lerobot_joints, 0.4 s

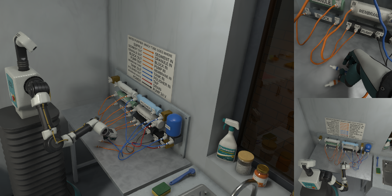R joints -9 35 110 47 -54 21, 420 -301 842, 3 43 -90, 100 -7 0, 5, tips 17 32 107, 18 62 108, 7 44 74, -10 40 66, -21 39 59. Torso joints 397. Base. Camera -432 -1691 1970, 59 68 -44, 77 -64 5
{"j1.pos": -9.5, "j2.pos": 35.1, "j3.pos": 110.1, "j4.pos": 46.6, "j5.pos": -54.2, "j6.pos": 20.7, "grip.pos": 6, "thumb_x.pos": 17.4, "thumb_y.pos": 32.3, "thumb_z.pos": 106.6, "index_x.pos": 18.1, "index_y.pos": 61.6, "index_z.pos": 107.6, "middle_x.pos": 6.7, "middle_y.pos": 43.7, "middle_z.pos": 74.1, "ring_x.pos": -9.6, "ring_y.pos": 40.4, "ring_z.pos": 65.7, "little_x.pos": -21.4, "little_y.pos": 39.1, "little_z.pos": 59.4, "t1.pos": 396.9, "forward.pos": 0.0, "left.pos": 0.0, "turn_left.pos": 0.0}

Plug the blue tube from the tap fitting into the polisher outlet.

{"j1.pos": -8.9, "j2.pos": 30.4, "j3.pos": 106.7, "j4.pos": 44.1, "j5.pos": -53.0, "j6.pos": 17.0, "grip.pos": 6, "thumb_x.pos": 17.4, "thumb_y.pos": 32.2, "thumb_z.pos": 106.3, "index_x.pos": 17.7, "index_y.pos": 61.5, "index_z.pos": 107.6, "middle_x.pos": 6.6, "middle_y.pos": 43.3, "middle_z.pos": 74.0, "ring_x.pos": -9.6, "ring_y.pos": 40.4, "ring_z.pos": 65.4, "little_x.pos": -20.9, "little_y.pos": 39.3, "little_z.pos": 58.9, "t1.pos": 396.9, "forward.pos": 0.0, "left.pos": 0.0, "turn_left.pos": 0.0}
